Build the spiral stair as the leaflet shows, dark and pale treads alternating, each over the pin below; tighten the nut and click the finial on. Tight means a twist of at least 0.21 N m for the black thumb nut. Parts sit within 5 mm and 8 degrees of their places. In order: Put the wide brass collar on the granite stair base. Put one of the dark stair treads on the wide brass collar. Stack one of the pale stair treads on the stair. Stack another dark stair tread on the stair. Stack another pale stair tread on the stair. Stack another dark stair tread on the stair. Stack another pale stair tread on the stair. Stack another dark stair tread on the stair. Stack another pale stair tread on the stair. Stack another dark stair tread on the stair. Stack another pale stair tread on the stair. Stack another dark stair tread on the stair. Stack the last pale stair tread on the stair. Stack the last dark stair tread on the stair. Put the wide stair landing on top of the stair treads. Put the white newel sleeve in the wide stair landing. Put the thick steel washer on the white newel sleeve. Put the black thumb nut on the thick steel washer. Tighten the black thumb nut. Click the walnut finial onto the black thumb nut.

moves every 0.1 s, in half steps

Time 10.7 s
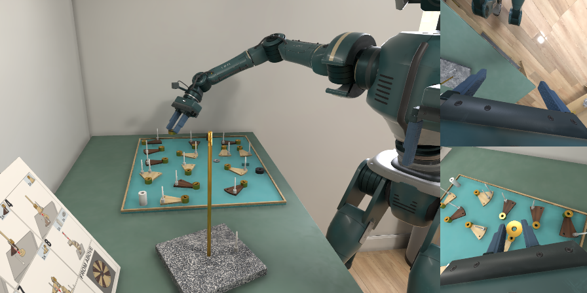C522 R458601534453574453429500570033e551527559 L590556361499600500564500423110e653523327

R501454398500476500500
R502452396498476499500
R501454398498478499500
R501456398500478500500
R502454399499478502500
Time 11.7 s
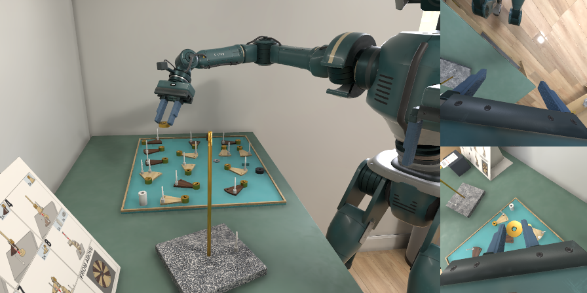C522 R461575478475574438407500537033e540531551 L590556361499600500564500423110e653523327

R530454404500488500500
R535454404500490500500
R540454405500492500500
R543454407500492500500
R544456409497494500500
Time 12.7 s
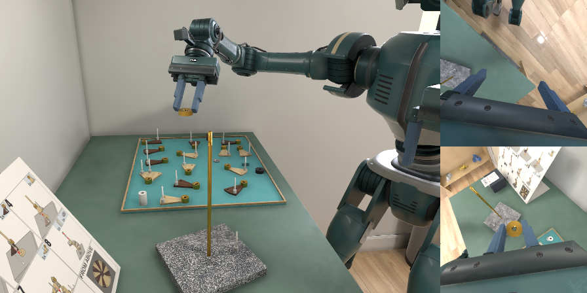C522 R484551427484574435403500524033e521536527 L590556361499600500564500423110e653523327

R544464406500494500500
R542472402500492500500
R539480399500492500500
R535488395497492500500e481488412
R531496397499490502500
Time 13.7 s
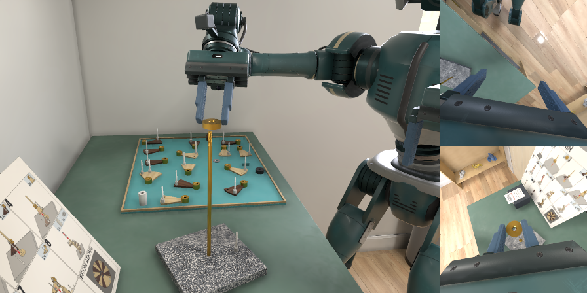C522 R499545384493574434401500511033e513533489 L590556361499600500564500423110e653523327

hold
hold
hold
R497502516
R494506529
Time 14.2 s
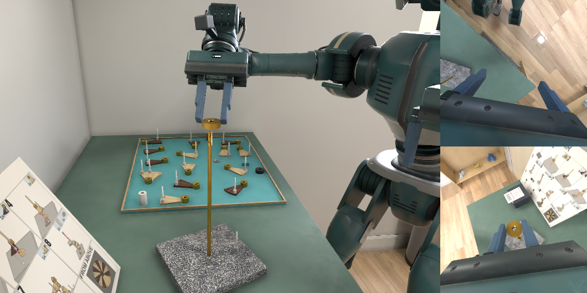C522 R499545387492574434401500511033e513534491 L590556361499600500564500423110e653523327

R494508529
R497510521
R498512511
R499510504
R500510500
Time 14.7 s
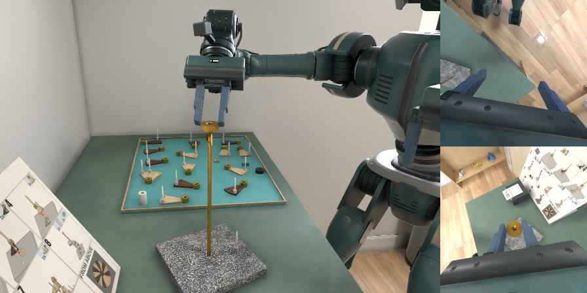C522 R498548391493574434401500511033e513536496 L590556361499600500564500423110e653523327

R500510500
R500510500
R500510500
R500514500
R500518500
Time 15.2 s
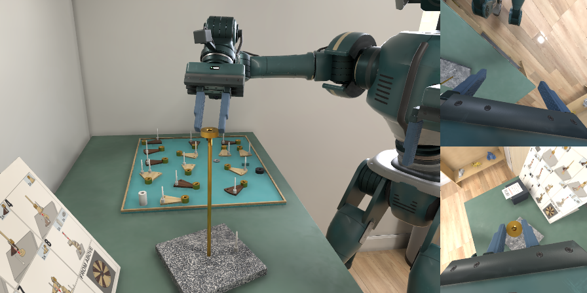C522 R498551391493574434401500511033e513537496 L590556361499600500564500423110e653523327

R500526500
R500536500
R498552499
R497566500
R497576500
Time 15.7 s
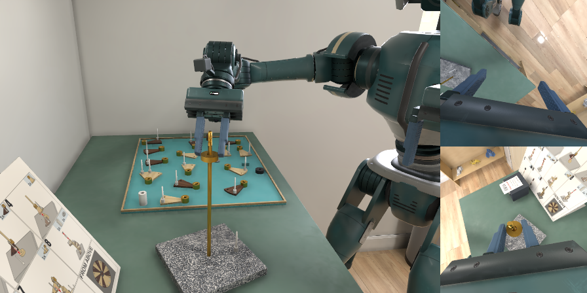C522 R498565391493574433401500511033e514542498 L591556361499600500564500423110e653523327

R497584500
R497588500
R497586500
R497586500
R497588500
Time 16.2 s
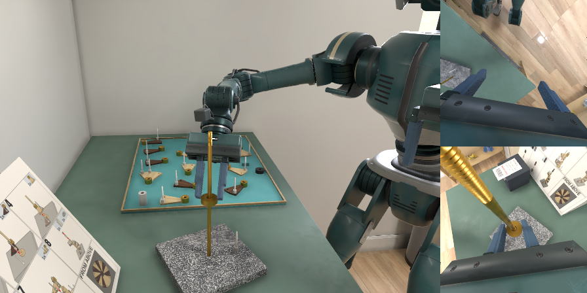C522 R499588391493574434401500511033e516552501 L591556361499600500564500423110e653523327

R497586500
R497586500
R497586500e508526497
R497584500
R497572500
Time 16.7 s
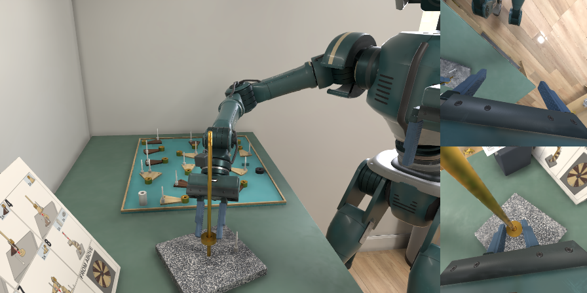C522 R499612391493574433401500511033e518560500 L591556361499600500564500423110e653523327

R497560500
R497542500
R497530500
R497514500
R497506500
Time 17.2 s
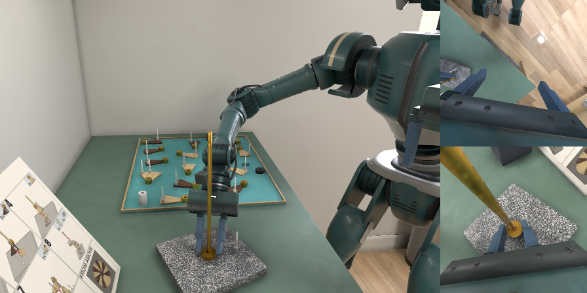C522 R499620391493574433401500511033e520564499 L591556361499600500564500423110e653523327

hold
hold
R497506500500502500514
R497506500500502500513
hold
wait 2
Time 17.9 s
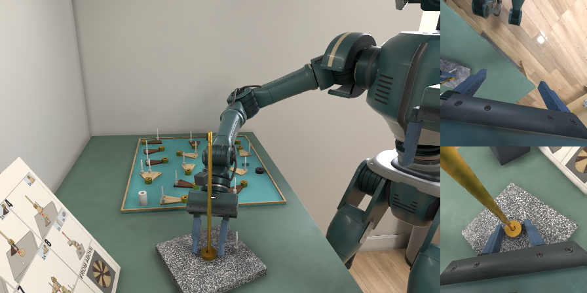C522 R498620391492574433401500512046e520565499 L590556361499600500564500423110e653523327

hold
hold
R503478518500510500500
R503454542500522500500
R498442561500530500500
R493442570500534500489
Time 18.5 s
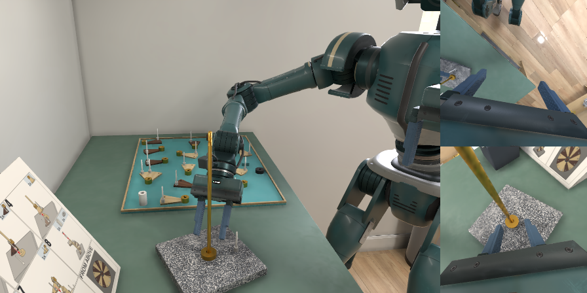C522 R498612399483574435403500525046e520561508 L590556361499600500564500423110e653523327

R483448572500536500500
R475460576501536498500
R465474575501536498500
R456482576500536500500
R452490577500538500500
